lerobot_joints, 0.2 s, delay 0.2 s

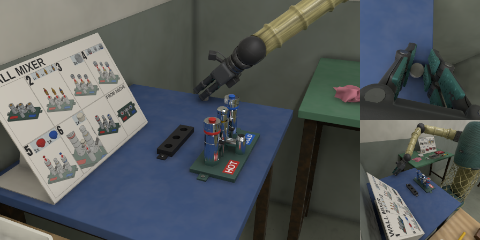R joints 102 31 51 87 48 38 86, 985 -173 883, 70 3 -71, 5 -100 0, 24. Torso joints 675. Camera 335 876 1390, 52 -73 -45, -82 -58 -1
{"j1.pos": 101.8, "j2.pos": 31.2, "j3.pos": 50.8, "j4.pos": 87.4, "j5.pos": 47.6, "j6.pos": 37.8, "j7.pos": 85.7, "grip.pos": 22, "t1.pos": 675.0}

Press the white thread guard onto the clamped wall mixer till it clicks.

{"j1.pos": 107.5, "j2.pos": 32.6, "j3.pos": 51.1, "j4.pos": 94.0, "j5.pos": 50.8, "j6.pos": 41.3, "j7.pos": 84.8, "grip.pos": 0, "t1.pos": 674.9}
